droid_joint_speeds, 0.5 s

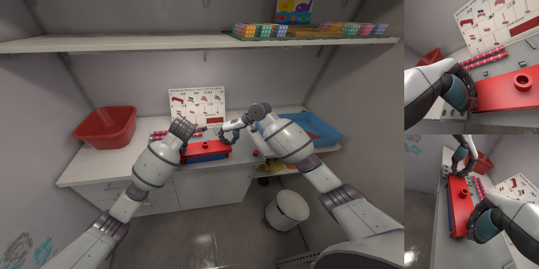R joints 38 41 -23 102 69 -80 -28, 647 -239 992, -1 0 -100, 53 85 -1, 24, tips 21 38 153, 30 84 155, 6 81 154. L joints 39 13 -39 112 -2 -109 55, 639 30 995, -1 1 -100, -94 -34 0, 25, tips 22 -32 153, 30 -78 155, 6 -77 154. Torso joints 564. Base. Head -8 42. Camera 118 -13 1551, 73 -10 -67, -14 -99 0

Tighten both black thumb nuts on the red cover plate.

[-0.19, -0.21, 0.04, 0.40, -1.33, -0.29, 1.82, 0.95, 0.001, 0.014, -0.005, -0.001, -0.013, -0.002, 0.000, -0.011, -0.004, 0.13, 0.44, 0.04, -0.11, 1.50, 0.88, -1.71, 0.95, 0.002, -0.020, -0.004, -0.002, 0.011, -0.003, 0.000, 0.004, -0.002, 0.000, 0.000, 0.000, 0.000, 0.00, 0.00]
